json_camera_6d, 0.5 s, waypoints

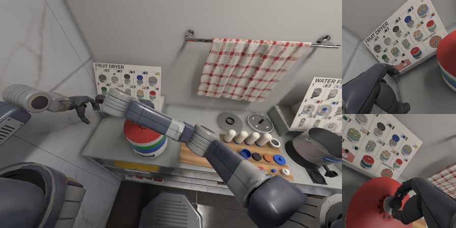R -133 14 562, 0 64 77, 30 -73 61, 28, tips 13 24 124, 24 67 125, 6 67 125, -10 42 56, -22 42 51. L -375 3 555, 0 64 77, -2 77 -64, 69, tips 15 -5 124, 24 -88 125, 6 -89 125, -10 -40 66, -21 -39 59. Base. Head 5 50. Camera 1502, 0 -64 -77
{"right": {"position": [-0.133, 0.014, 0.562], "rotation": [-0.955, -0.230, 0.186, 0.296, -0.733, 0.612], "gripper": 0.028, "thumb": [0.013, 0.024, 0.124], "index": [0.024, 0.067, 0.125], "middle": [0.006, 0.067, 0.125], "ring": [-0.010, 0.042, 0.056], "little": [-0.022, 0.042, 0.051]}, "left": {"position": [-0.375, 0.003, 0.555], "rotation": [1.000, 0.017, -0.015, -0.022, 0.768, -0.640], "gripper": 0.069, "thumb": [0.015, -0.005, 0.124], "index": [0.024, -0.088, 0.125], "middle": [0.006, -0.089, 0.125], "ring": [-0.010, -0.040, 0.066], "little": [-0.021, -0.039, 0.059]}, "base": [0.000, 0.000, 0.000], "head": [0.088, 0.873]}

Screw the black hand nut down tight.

{"right": {"position": [-0.132, 0.014, 0.562], "rotation": [-0.957, -0.226, 0.184, 0.291, -0.734, 0.613], "gripper": 0.039, "thumb": [0.015, 0.019, 0.125], "index": [0.024, 0.073, 0.125], "middle": [0.006, 0.073, 0.125], "ring": [-0.010, 0.041, 0.060], "little": [-0.021, 0.040, 0.054]}, "left": {"position": [-0.374, 0.003, 0.555], "rotation": [1.000, 0.018, -0.014, -0.023, 0.768, -0.640], "gripper": 0.069, "thumb": [0.015, -0.005, 0.124], "index": [0.024, -0.089, 0.125], "middle": [0.006, -0.089, 0.125], "ring": [-0.010, -0.040, 0.065], "little": [-0.021, -0.039, 0.059]}, "base": [0.000, 0.000, 0.000], "head": [0.090, 0.870]}
